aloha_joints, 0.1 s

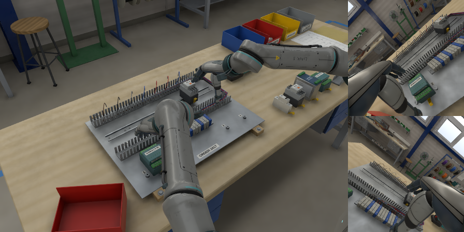R joints 134 39 66 91 61 83 -139, 636 -151 225, 16 3 -99, 96 -22 15, 93, tips 15 -10 122, 21 104 119, 4 105 123, -13 106 120, -28 102 98. L joints 123 31 67 82 78 69 -161, 650 71 139, 0 0 -100, -97 24 0, 93, tips 15 10 122, 21 -103 119, 4 -105 123, -13 -106 119, -28 -102 98. Torso joints 708. Camera 241 479 766, 48 -57 -67, -77 -64 0
[2.147, 0.533, 1.165, 1.430, 1.355, 1.204, -2.813, 1.00, 0.015, 0.010, 0.122, 0.021, -0.103, 0.119, 0.004, -0.105, 0.123, -0.013, -0.106, 0.119, -0.028, -0.102, 0.098, 2.341, 0.688, 1.153, 1.585, 1.058, 1.452, -2.433, 1.00, 0.015, -0.010, 0.122, 0.021, 0.104, 0.119, 0.004, 0.105, 0.123, -0.013, 0.106, 0.120, -0.028, 0.102, 0.098, 0.708]

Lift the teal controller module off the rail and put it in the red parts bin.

[2.064, 0.470, 1.159, 1.353, 1.336, 1.131, -2.778, 1.00, 0.015, 0.010, 0.122, 0.021, -0.103, 0.119, 0.004, -0.105, 0.123, -0.013, -0.106, 0.119, -0.028, -0.102, 0.098, 2.341, 0.687, 1.153, 1.584, 1.058, 1.452, -2.432, 1.00, 0.015, -0.011, 0.121, 0.021, 0.105, 0.119, 0.004, 0.106, 0.123, -0.012, 0.105, 0.120, -0.028, 0.102, 0.098, 0.708]
